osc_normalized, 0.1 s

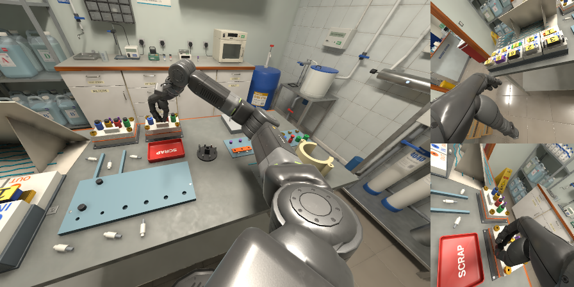R 594 -314 142, 2 2 -100, 94 35 3, 10, tips 15 33 124, 24 56 126, 6 60 125, -10 42 56, -22 41 51. L 261 523 329, 0 0 -100, -100 0 0, 96, tips 15 12 123, 21 -106 124, 4 -106 125, -13 -107 122, -28 -104 102. Base. Head -48 38. Camera 100 -64 474, 46 -59 -66, -74 -67 8

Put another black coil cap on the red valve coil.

[0.102, -0.091, -0.008, 0.000, 0.002, -0.079, 1.00, 0.000, 0.000, 0.000, 0.000, 0.000, 0.000, 0.000, 0.000, 0.000, 0.000, 0.000, 0.000, 0.000, 0.000, 0.000, 0.000, 0.000, 0.000, 0.000, 0.000, 0.000, -1.00, 0.000, 0.000, 0.000, 0.000, 0.000, 0.000, 0.000, 0.000, 0.000, 0.000, 0.000, 0.000, 0.000, 0.000, 0.000, 0.000, 0.000, 0.000, 0.000, 0.000]
